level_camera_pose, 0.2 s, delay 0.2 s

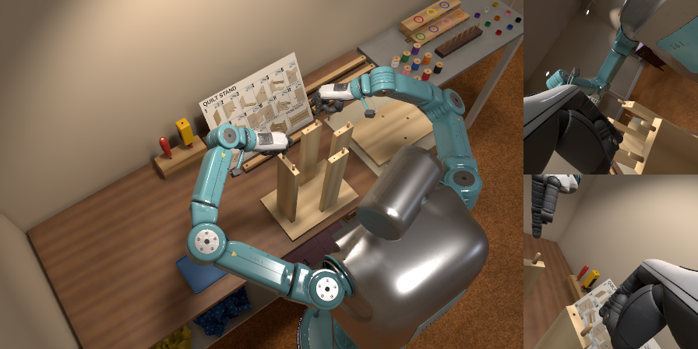R 152 1158 902, -33 94 -2, -90 -32 29, 0, tips 21 44 80, 17 48 124, 6 43 75. L 40 1158 760, 31 90 29, -93 35 -9, 0, tips 21 -44 81, 17 -46 124, 6 -43 74. Base. Camera 2397, -2 86 51, 100 2 0
R538790476467594498410468529000t500500500i500500500m500500500 L510789440531590529407535491000t500500500i500500500m500500500 B500500500

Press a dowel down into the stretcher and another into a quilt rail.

R538794476466594500410467527000i500501500 L509791444533594502409533474000t501500499i499499500
